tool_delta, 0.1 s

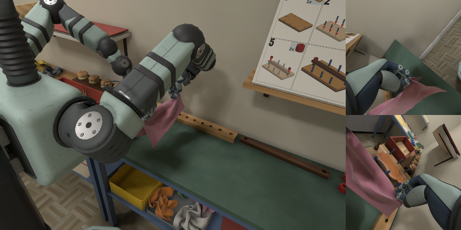R 16 510 856, 0 100 1, -83 0 56, 0, tips 17 35 102, 21 46 105, 5 35 104, -10 38 102. L -96 507 689, 0 100 -1, -84 0 55, 0, tips 14 -35 102, 23 -42 104, 4 -39 106, -11 -38 102. Base. Camera 694, 1 58 81, 100 -2 0

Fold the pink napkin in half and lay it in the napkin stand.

R495508487500500500500t498517492i496486494m499496497r500500500 L497508487500500500500t501482492i494509495m501508495r500499500 B500500500
